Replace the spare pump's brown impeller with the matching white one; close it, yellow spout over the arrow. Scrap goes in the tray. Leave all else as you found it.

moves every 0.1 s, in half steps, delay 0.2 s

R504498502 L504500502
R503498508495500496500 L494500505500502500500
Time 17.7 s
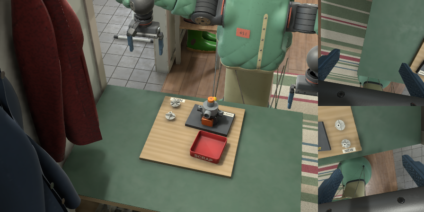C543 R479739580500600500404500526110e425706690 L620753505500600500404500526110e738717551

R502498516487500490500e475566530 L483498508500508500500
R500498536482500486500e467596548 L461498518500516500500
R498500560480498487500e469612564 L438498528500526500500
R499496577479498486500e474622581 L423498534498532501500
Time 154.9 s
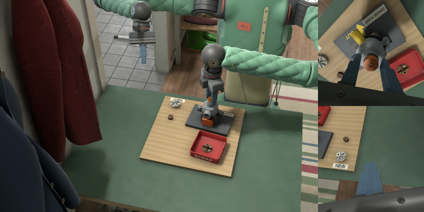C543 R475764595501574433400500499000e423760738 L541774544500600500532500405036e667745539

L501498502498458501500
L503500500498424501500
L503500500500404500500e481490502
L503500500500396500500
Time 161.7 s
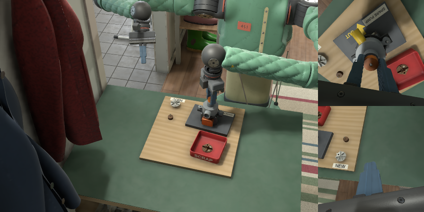C543 R475764595501574433400500499000e423761738 L541774544500600500532500405025e667746539

L503500500500498500510
hold
hold
L502498503
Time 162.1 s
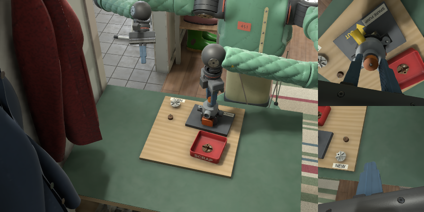C543 R474764595501574433400500499000e423761738 L541774543500600500532500405035e667746539

L502498503500492500500
L504498502500458500500e481490502
L504500502500424500500
L503498500500404500500
L501500502500396500500e477486503
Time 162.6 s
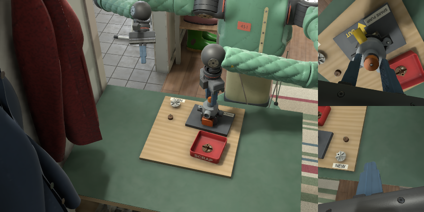C543 R475764595501574433400500499000e423760738 L541774544500600500552500414035e667745539

L501498502500392500500
L504498502500390500500
L504500502500392500500e477486503
L503500500500390500500
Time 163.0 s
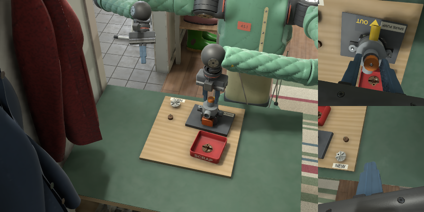C543 R475764595501574433400500499000e423761738 L541774544500600500597500475035e668742539

L503498500498390501500e480484503
L503500500500392500500
L501498502500392500500e475480504
L501498502500392500500
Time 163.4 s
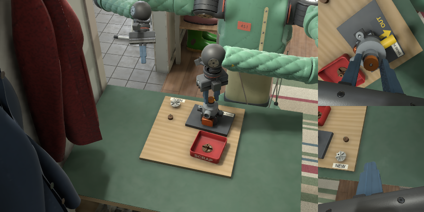C543 R475764595501574433400500499000e423761738 L541774544500600500585500553035e668739540

L504498502500390500500e478480504
L504500502500394500500
L503498500500392500500e478480504
L501500502500390500500
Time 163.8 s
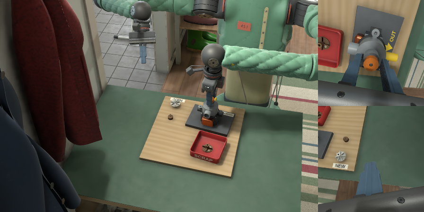C543 R475764595501574433400500499000e423761738 L541774544500600500520500598035e669735541

L502498503498390501500
L504500502500394500500e476478505
L503498500501392502500
L503498500498392501500
